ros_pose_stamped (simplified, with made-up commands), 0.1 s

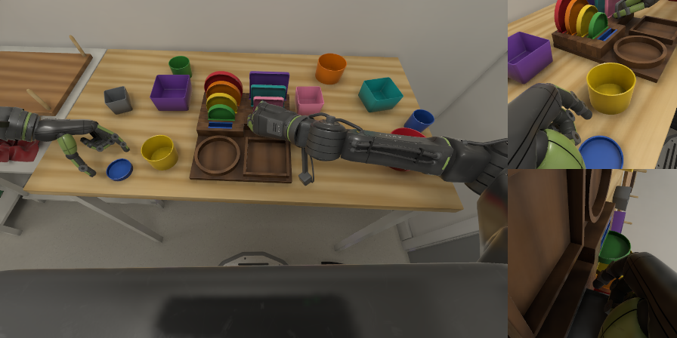R 498 -43 55, 84 -5 -53, 6 100 0, 51, tips 15 2 125, 15 92 126, 6 44 74, -10 41 65, -21 39 59. L 373 350 53, -36 -41 -84, -74 68 -1, 52, tips 15 -1 124, 15 -92 125, 6 -44 74, -10 -40 66, -22 -39 60. Base. Head -1 61. Camera 88 1 508, 49 -1 -87, -1 -100 0
right_pose: {position: {x: 0.4976, y: -0.0430, z: 0.0554}, orientation: {x: 0.027, y: 0.875, z: -0.016, w: 0.483}}
right_gripper: {position: 0.0513}
right_thumb: {thumb_x: 0.0153, thumb_y: 0.0016, thumb_z: 0.1246}
right_index: {index_x: 0.0147, index_y: 0.0922, index_z: 0.1255}
right_middle: {middle_x: 0.0062, middle_y: 0.0436, middle_z: 0.0741}
right_ring: {ring_x: -0.0097, ring_y: 0.0406, ring_z: 0.0654}
right_little: {little_x: -0.0210, little_y: 0.0385, little_z: 0.0588}
left_pose: {position: {x: 0.3733, y: 0.3495, z: 0.0531}, orientation: {x: 0.383, y: -0.879, z: 0.119, w: 0.258}}
left_gripper: {position: 0.0517}
left_thumb: {thumb_x: 0.0152, thumb_y: -0.0012, thumb_z: 0.1241}
left_index: {index_x: 0.0152, index_y: -0.0922, index_z: 0.1253}
left_middle: {middle_x: 0.0061, middle_y: -0.0437, middle_z: 0.0741}
left_ring: {ring_x: -0.0100, ring_y: -0.0404, ring_z: 0.0662}
left_little: {little_x: -0.0216, little_y: -0.0389, little_z: 0.0597}
base: {forward: 0.0000, left: 0.0000, turn_left: 0.000}
head: {pan: -0.013, tilt: 1.061}

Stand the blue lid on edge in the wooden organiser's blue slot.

right_pose: {position: {x: 0.4977, y: -0.0431, z: 0.0554}, orientation: {x: 0.027, y: 0.875, z: -0.016, w: 0.483}}
right_gripper: {position: 0.0518}
right_thumb: {thumb_x: 0.0145, thumb_y: 0.0010, thumb_z: 0.1245}
right_index: {index_x: 0.0144, index_y: 0.0928, index_z: 0.1254}
right_middle: {middle_x: 0.0062, middle_y: 0.0437, middle_z: 0.0738}
right_ring: {ring_x: -0.0097, ring_y: 0.0405, ring_z: 0.0657}
right_little: {little_x: -0.0206, little_y: 0.0380, little_z: 0.0583}
left_pose: {position: {x: 0.3742, y: 0.3506, z: 0.0424}, orientation: {x: 0.383, y: -0.879, z: 0.119, w: 0.258}}
left_gripper: {position: 0.0516}
left_thumb: {thumb_x: 0.0152, thumb_y: -0.0015, thumb_z: 0.1245}
left_index: {index_x: 0.0153, index_y: -0.0924, index_z: 0.1251}
left_middle: {middle_x: 0.0061, middle_y: -0.0437, middle_z: 0.0742}
left_ring: {ring_x: -0.0100, ring_y: -0.0405, ring_z: 0.0663}
left_little: {little_x: -0.0211, little_y: -0.0392, little_z: 0.0601}
base: {forward: 0.0001, left: 0.0001, turn_left: 0.000}
head: {pan: -0.011, tilt: 1.060}
